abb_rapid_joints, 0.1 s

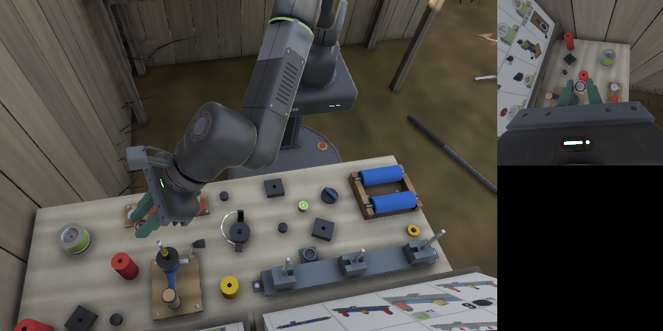R joints 28 45 73 -50 40 -101, 603 -462 208, 19 -66 -72, -96 -28 0, 25. Torso joints 469. Camera 868 -321 750, -55 9 -83, 14 99 1
MoveAbsJ [28.0,45.0,72.8,-50.3,40.1,-100.9], vmax, fine, tool0;
g_MoveTo 24.6;
Set_torso [469.2];

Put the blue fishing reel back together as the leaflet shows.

MoveAbsJ [25.8,45.3,71.5,-49.5,41.9,-100.8], vmax, fine, tool0;
g_MoveTo 16.5;
